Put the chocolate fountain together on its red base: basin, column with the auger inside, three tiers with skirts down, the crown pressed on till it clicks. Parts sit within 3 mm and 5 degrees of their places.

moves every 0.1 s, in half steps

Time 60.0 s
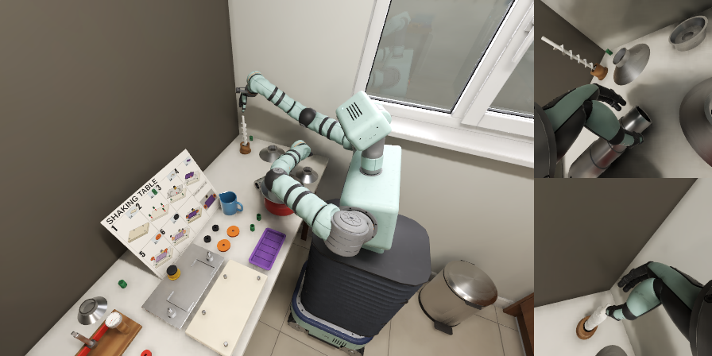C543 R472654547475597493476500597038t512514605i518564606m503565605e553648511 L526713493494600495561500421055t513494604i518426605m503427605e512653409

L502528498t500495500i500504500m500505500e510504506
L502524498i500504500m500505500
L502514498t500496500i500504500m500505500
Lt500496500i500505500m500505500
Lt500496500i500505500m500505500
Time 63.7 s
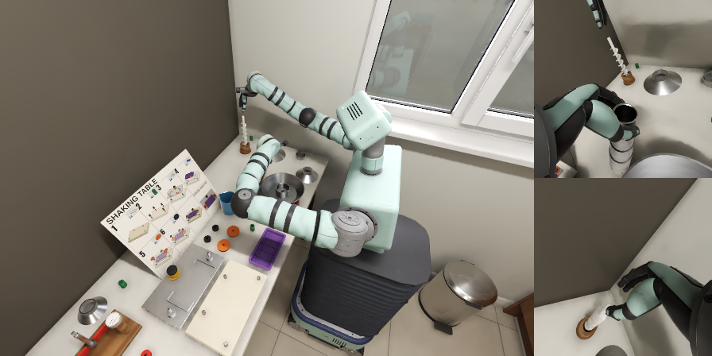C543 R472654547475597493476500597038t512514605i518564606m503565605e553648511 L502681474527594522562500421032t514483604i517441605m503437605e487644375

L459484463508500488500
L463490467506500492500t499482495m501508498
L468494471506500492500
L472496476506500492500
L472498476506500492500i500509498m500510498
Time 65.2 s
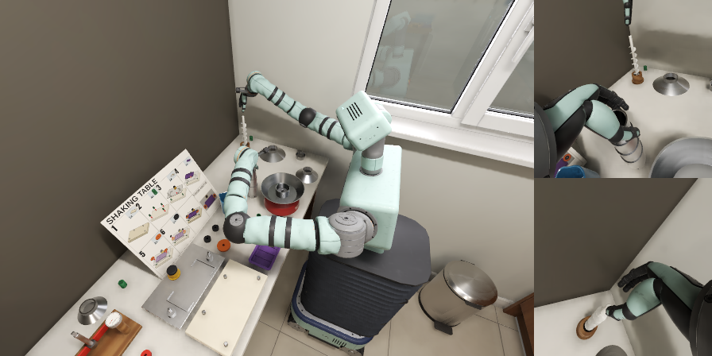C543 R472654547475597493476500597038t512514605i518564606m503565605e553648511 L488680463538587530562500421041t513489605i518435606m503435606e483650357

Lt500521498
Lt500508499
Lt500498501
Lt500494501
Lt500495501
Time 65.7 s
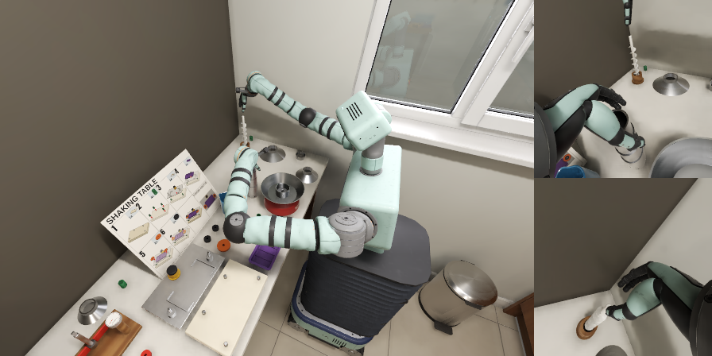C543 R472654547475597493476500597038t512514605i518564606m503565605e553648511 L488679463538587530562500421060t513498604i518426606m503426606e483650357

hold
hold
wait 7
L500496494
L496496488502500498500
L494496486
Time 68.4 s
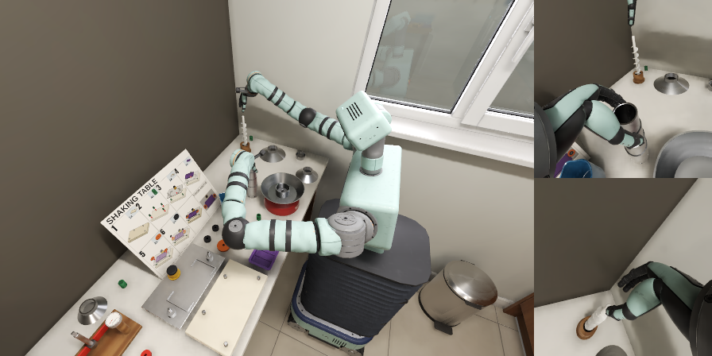C543 R472654547475597493476500597038t512514605i518564606m503565605e553648511 L486679459540586531561500421058t513496605i518426606m503426606e482651353

L502498496
Li500504500m500505500
Lt500496500i500504500m500505500
Lt500496500i500505500m500505500
Lt500496500m500505500
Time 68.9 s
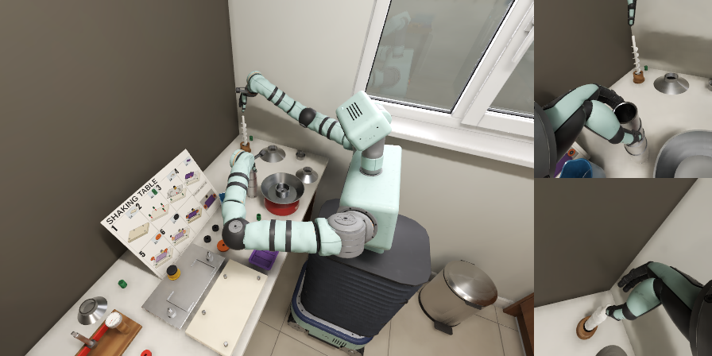C543 R472654547475597493476500597038t512514605i518564606m503565605e553648511 L486679459540586531561500421045t513491605i518433606m503434606e482651352

Lt500496500i500505500m500506500
Lt500496500i500505500m500506500
Lt500496500i500506500m500501500
Lt500496500i500506500
Lt499500500i500506500
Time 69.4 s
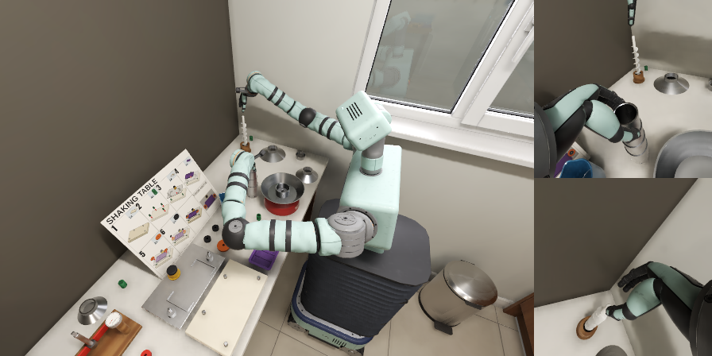C543 R472654547475597493476500597038t512514605i518564606m503565605e553648511 L486679459540586531561500421036t513487605i518439606m503437606e482651352

Lt500491499i499507499m500505499
Lt501480496i499512497m500509498
Lt503471492i499517495m500511497
Lt503473492i499517494
Lt503472492i499519494m501512497
hold
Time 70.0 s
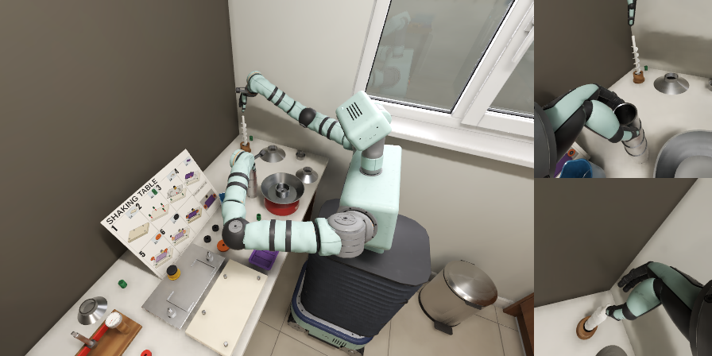C543 R472654547475597493476500597038t512514605i518564606m503565605e553648511 L486679459540586531561500421032t513485605i518441605m504440606e482651352

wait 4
L502496498
L502486498
L502474498
L502462498502500498500
L502456496
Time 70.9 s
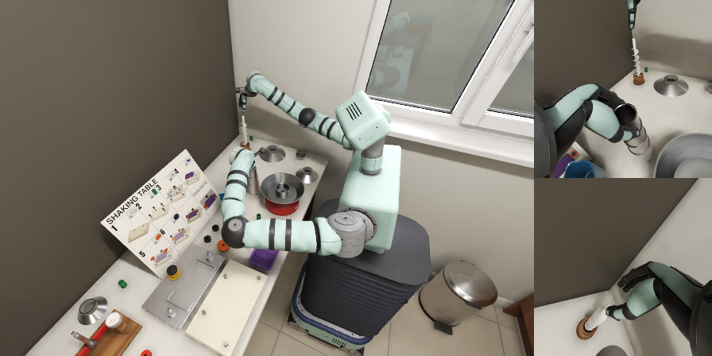C543 R472654547475597493476500597038t512514605i518564606m503565605e553648511 L486675459541586531561500421032t513485605i517441605m504440606e482649353

L502458496
L502468496
L502480498
hold
hold
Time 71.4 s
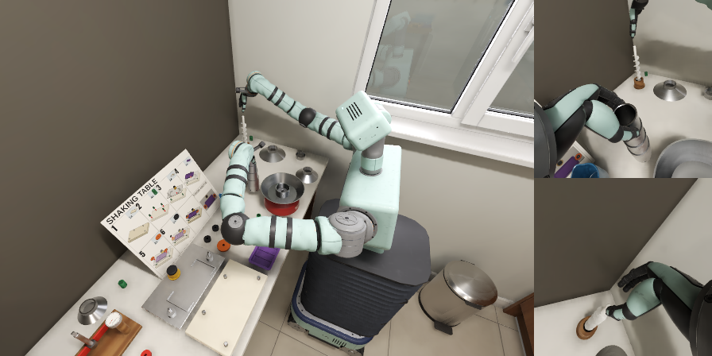C543 R472654547475597493476500597038t512514605i518564606m503565605e553648511 L486669459541586532561500421032t513485605i517441605m504440606e482646353

hold
L502486496
L504474496
L506456494502502498500
L508440494502504496500
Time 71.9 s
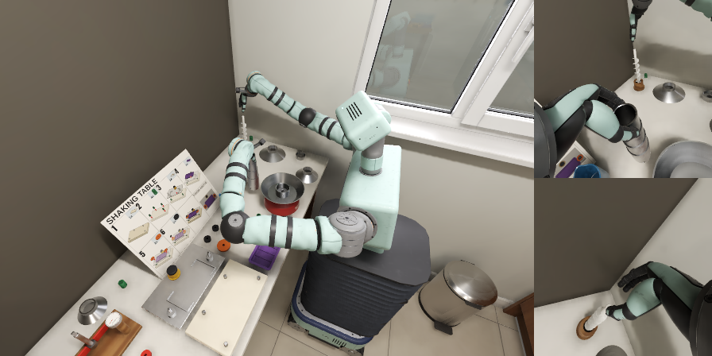C543 R472654547475597493476500597038t512514605i518564606m503565605e553648511 L486665459542585532561500420032t513485605i517441605m504440606e482643353

L512424492502506496500
L518410488504506496500
L528410482504506494500
L540416479504506494500
L554434471504506494500
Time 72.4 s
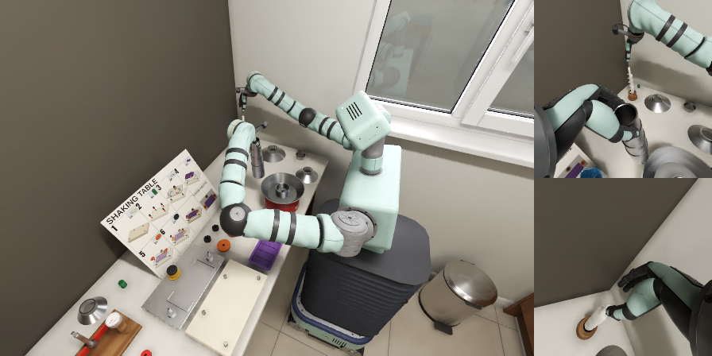C543 R472654547475597493476500597038t512514605i518564606m503565605e553648511 L493643455547582532556500417032t513485605i517442605m504440606e483633351

L565456463504506494500
L573486459504506494500
L577510459504506494500
L569528463502506494500
L554536471502506494500
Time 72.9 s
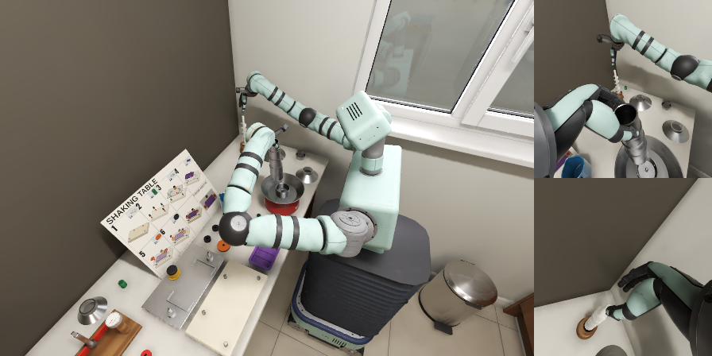C543 R472654547475597493476500597038t512514605i518564606m503565605e553648511 L511642445553579532552500415032t513485605i517442605m504440606e484631342

L538536481
L524532486500504498500
L512522492
L504512496
hold
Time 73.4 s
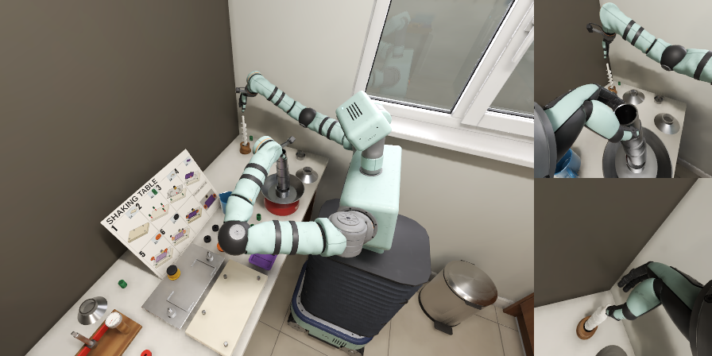C543 R472654547475597493476500597038t512514605i518564606m503565605e553648511 L517650442555578532550500413032t513485605i517442605m504440606e483636339

L504498498
Lt504471491i500517494m500511496
hold
hold
L502500500
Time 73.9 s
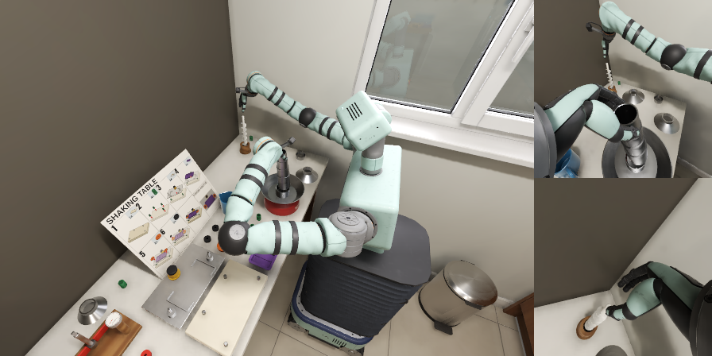C543 R472654547475597493476500597038t512514605i518564606m503565605e553648511 L517650442555578531550500413032t514485605i519442605m503440606e483636339

L504506500
L504506498
L502504498
L498502496
L494500492
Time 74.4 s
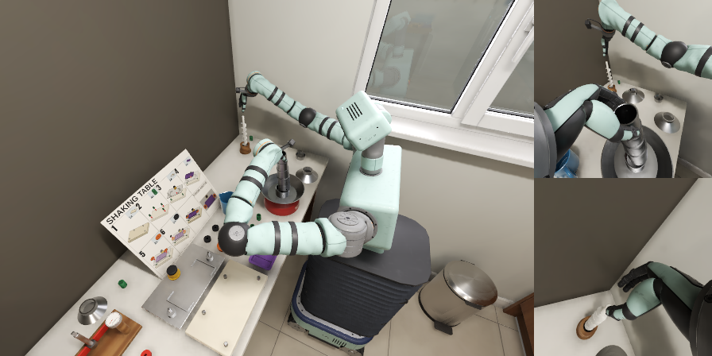C543 R472654547475597493476500597038t512514605i518564606m503565605e553648511 L517653443555578531550500413032t514485605i519442605m503440606e483637339

L492496490
L492496490
L494498492
L496502496
L500504498
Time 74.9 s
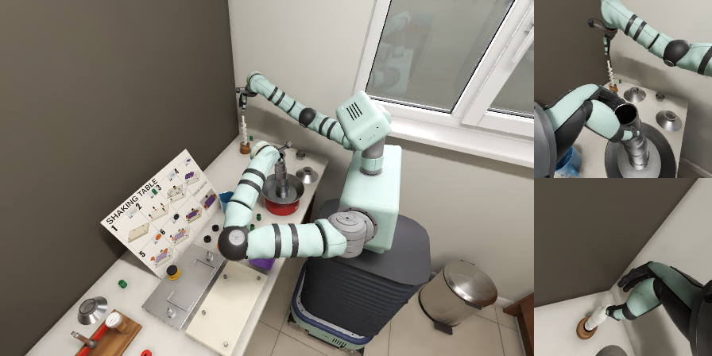C543 R472654547475597493476500597038t512514605i518564606m503565605e553648511 L515654441555577531550500413032t514485605i519442605m503440606e483639337

L502504498
hold
hold
hold
L510496504498500504500
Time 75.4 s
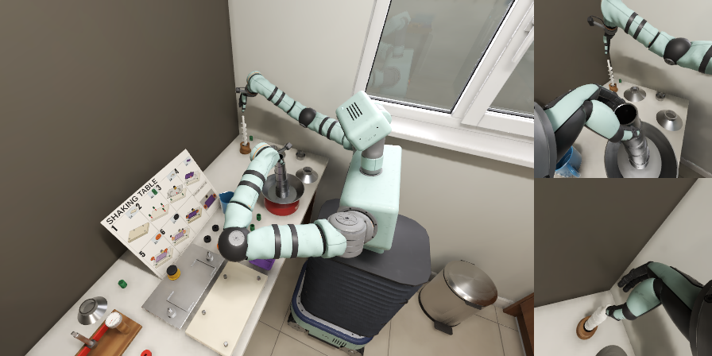C543 R472654547475597493476500597038t512514605i518564606m503565605e553648511 L515655441555578531550500413032t514485605i519442605m503440606e483639337

L518496510494500510500t502472491
L524496512492500514500
L526498512492500514500
L520506510494500510500
L514514506496500508500
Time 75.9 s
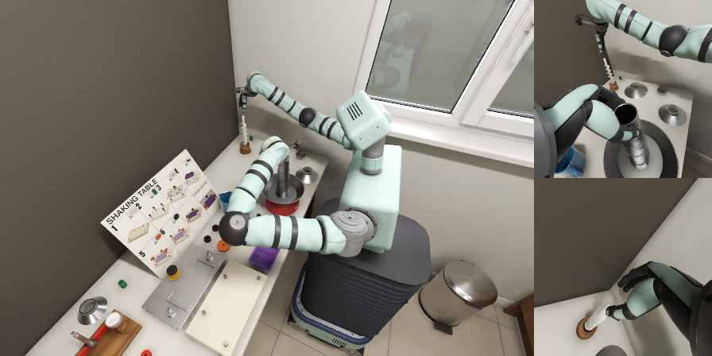C543 R472654547475597493476500597038t512514605i518564606m503565605e553648511 L520657445546585526550500413032t513485605i519442605m503440606e483634345

L506516500
L502512498
L502506498
hold
hold
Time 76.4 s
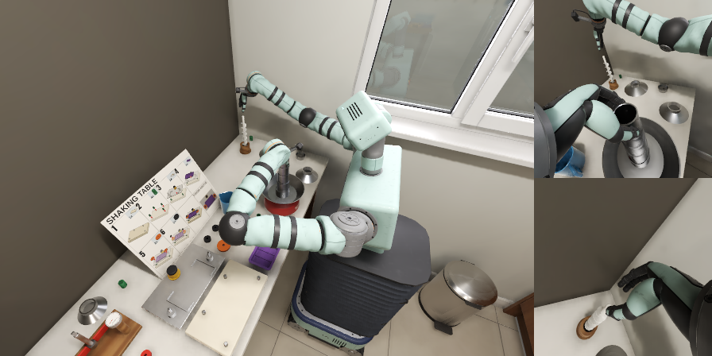C543 R472654547475597493476500597038t512514605i518564606m503565605e553648511 L520660445545586525550500413032t513485604i519442605m503440606e483635346

hold
R504508498 Lt501478495i499513497m500508498
R506520498 Lt500492499i499504499m500503499
R506524498 L502496498t500501500i500499500m500499500
R504522498 Lt500501500i500499500m500499500
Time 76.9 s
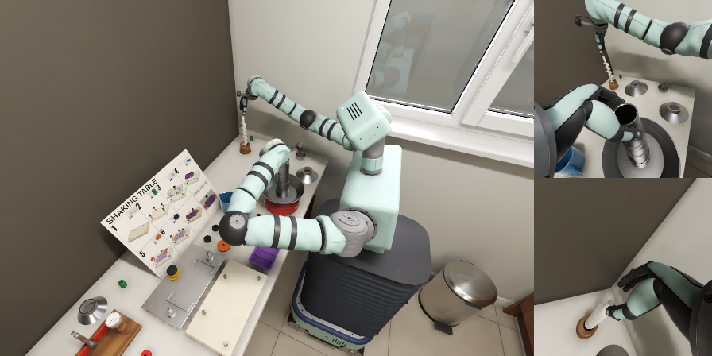C543 R473659547475597494476500597038t512514605i518564606m503565605e554651512 L520660445545586525550500413035t513487605i519440605m503439606e483635346

R502512498 Lt500501500i500498500m500498500
R502502496 L502494498t500502500i500498500m500498500
L502482498t500504500i500494500m500494500
L502468498t500509500i500489500m500490500
L500454496t500506500
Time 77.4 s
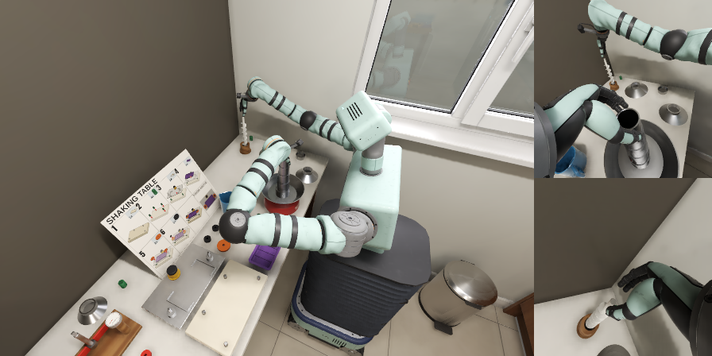C543 R473661547475597493476500597038t512514605i518564606m503565605e555653512 L520655445545586525550500413049t513493605i519432606m503431606e483633346

L498442496t500503500i499494500
L488434492
L476430484t500499500
L456436471
L437448459
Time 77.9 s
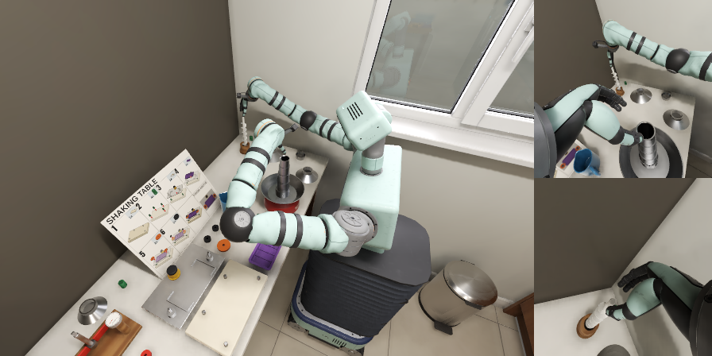C543 R473661547475597493476500597038t512514605i518564606m503565605e555653512 L512638440545586525550500413053t513494605i518428606m503428606e486624341

L423470453
L419494451
L427512455
L439520461
L458520473
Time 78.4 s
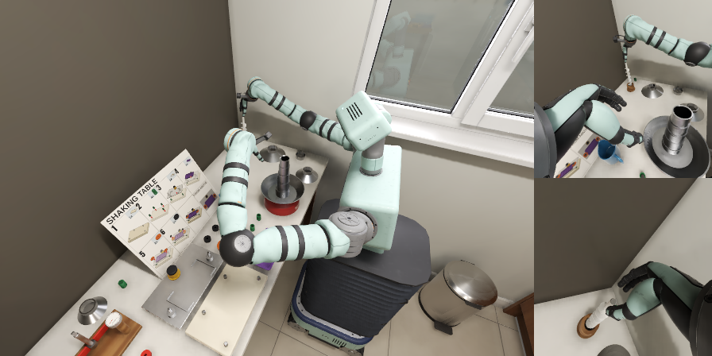C543 R472660547475597493476500597038t512514605i518564606m503565605e555653512 L492640429545586526550500413053t513494605i518428606m503428606e486630329

L476514484
L490506492
hold
hold
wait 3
R504496500
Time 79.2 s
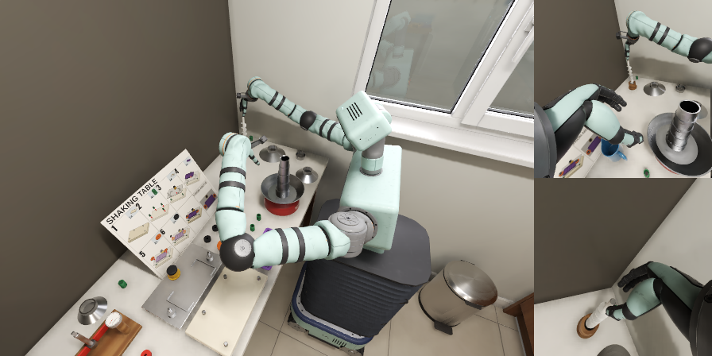C543 R473660547475597493476500597038t512514605i518564606m503565605e555653512 L490641427545586525550500413053t513494605i518428606m503428606e486632327

hold
hold
hold
R502508498t500506500i500494500m500495500
R502520496
R504524496t500506500i500493500m500495500
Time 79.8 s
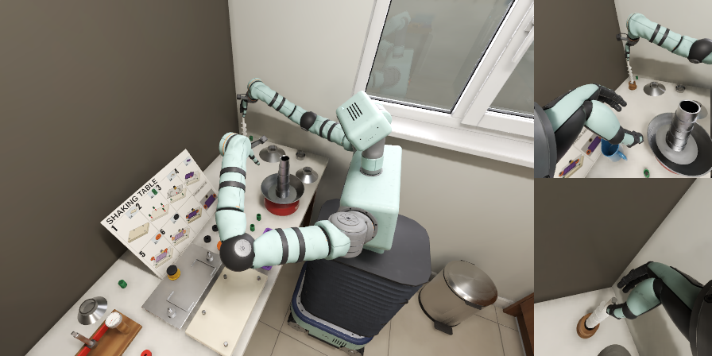C543 R473663547475597494476500597031t513517605i518560606m503562605e555654512 L490641427545586525550500413053t513494605i518428606m503428606e486632327

R504524498t500506500i500493500m500494500
R502524498t500506500i500493500m500495500
R502520498t500506500i500493500m500494500
R504510498t500506499i500493499m500494499
Rt500507499i500493499m500494499
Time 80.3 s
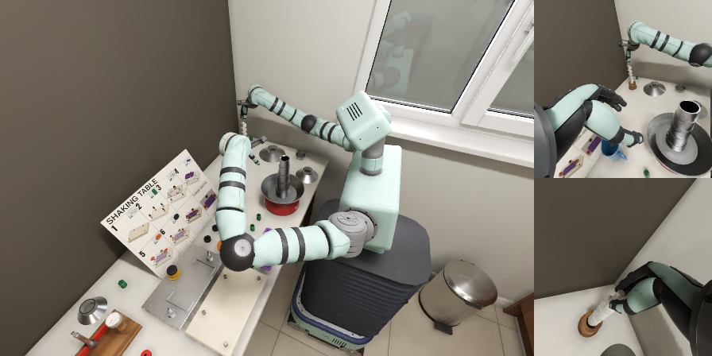C543 R473669547475597494476500597014t513525605i518551606m503554605e557658513 L490641428545586525550500413053t513494605i518428606m503428606e486632327

Ri500493500m500495500
Rt500501500i500498500m500496500
Rt500499500i500500499m500496501
Rm500495500
Rm500495500
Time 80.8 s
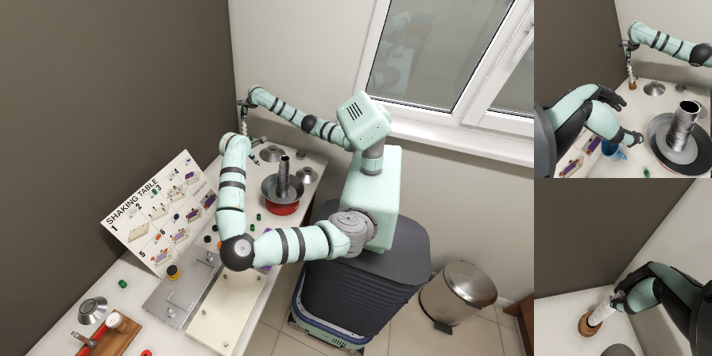C543 R473669547475597493476500597008t512527605i518548605m503547606e557658513 L490641427545586525550500413053t513494605i518428606m503428606e486632327

Rt500502500i500499500m500498500
Rt501507498i500496499m500500499
Rt501508498m500500499
Rt500506498
Rt500506499m500498499
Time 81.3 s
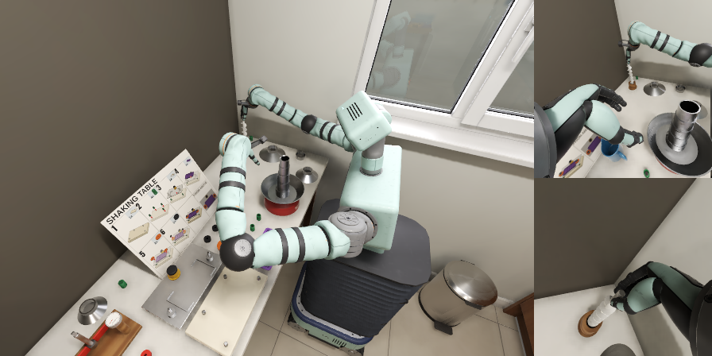C543 R473669547475597493476500597006t513528604i518548605m503546605e557658513 L490641427545586525550500413053t513494605i518428606m503428606e486632327

hold
hold
Ri499496499
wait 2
R502496498
R502484498
R502468498
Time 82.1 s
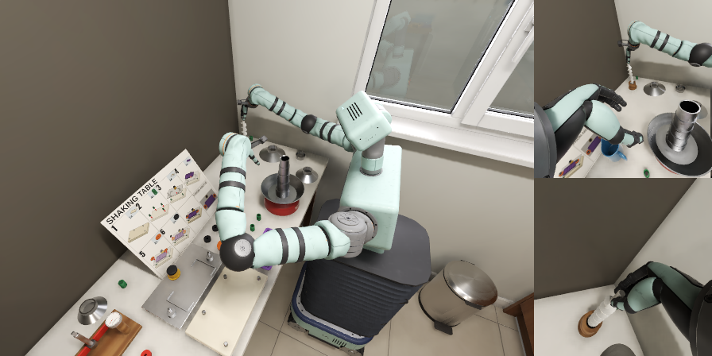C543 R473668547475597493476500597006t512529605i517548606m503546605e556658513 L490641428545586525550500413053t513494605i518428606m503428606e486632327

R504456498
R504450496 L502496498
R504448496
R504450498
R502458498
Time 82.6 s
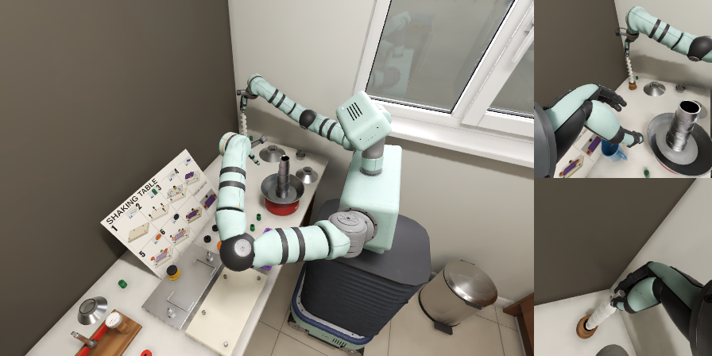C543 R473656547475597493476500597006t512529605i517548606m503546605e554650511 L490641427545586525550500413053t513494605i518428606m503428606e486632327

R502468498
R504480498502502500500
hold
hold
hold
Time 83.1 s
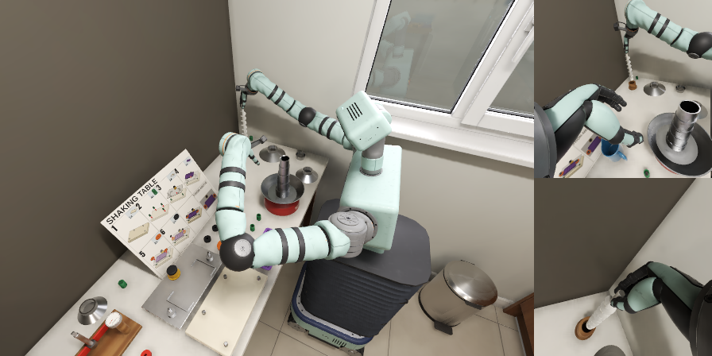C543 R473652547475597494476500597006t512529605i517548606m503546605e552647510 L490641428545586525550500413053t513494605i518428606m503428606e486632327

R504490494500498500500
R508482490500494500500
R512470480500490500500
R516458472500484500500
R521446464500478500500
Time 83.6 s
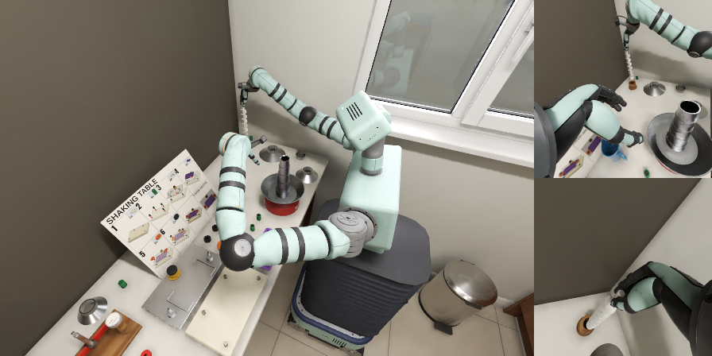C543 R474646543475597492469499595006t512529605i517548606m503546605e553646511 L490641428545586525550500413053t513494605i518428606m503428606e486632327

R525436456500476500500t500505498m501499500e504478504
R527428448500472500500t500506498i500495498
R529424444500470500500t500507498i500494498
R531426442498470500500t501508498m500498499
R533428439498470500500
